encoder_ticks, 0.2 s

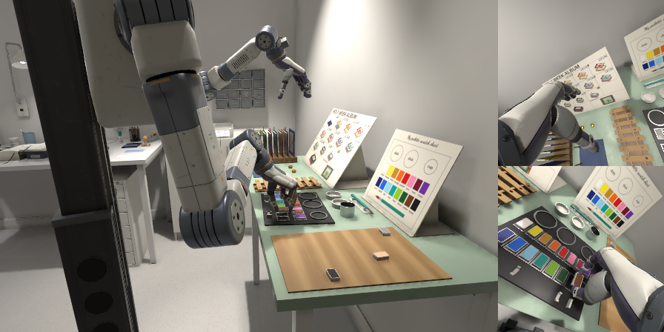R joints 8 9 -58 109 -24 -95 70, 392 -6 39, 0 -1 -100, 96 -29 0, 14, tips 15 27 124, 15 68 125, 7 45 63, -10 43 56, -22 42 51. L joints 57 49 -38 113 50 -94 42, 569 258 348, 0 0 -100, -100 0 0, 96, tips 15 12 123, 21 -106 124, 4 -106 125, -13 -107 122, -28 -104 102. Torso joints 780. Base. Camera 36 -726 398, 32 91 -28, 94 -34 -3
2143,2148,1394,3286,1775,966,2849,14,15,27,124,15,68,125,7,45,63,-10,43,56,-22,42,51,2693,2609,1611,3329,2621,978,2524,96,15,12,123,21,-106,124,4,-106,125,-13,-107,122,-28,-104,102,780,0,0,2048

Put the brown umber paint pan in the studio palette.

2139,2131,1395,3265,1760,961,2870,0,15,36,122,16,58,123,7,44,63,-10,42,56,-21,41,51,2693,2608,1611,3329,2620,978,2524,96,15,12,123,21,-106,124,4,-106,125,-13,-107,122,-28,-104,102,780,0,0,2048
